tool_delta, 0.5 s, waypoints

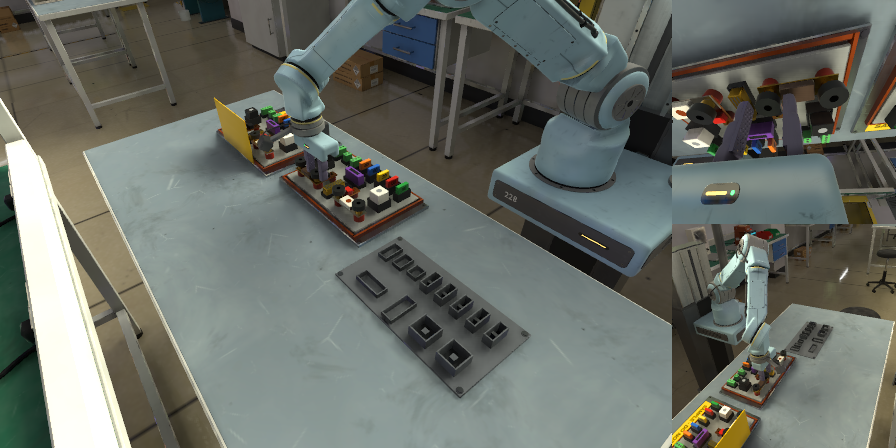R -81 469 741, 0 100 0, -60 0 80, 36. Base. Camera 533, -4 65 76, 100 6 0

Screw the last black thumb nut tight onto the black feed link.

R499502461499500501519 B500500500
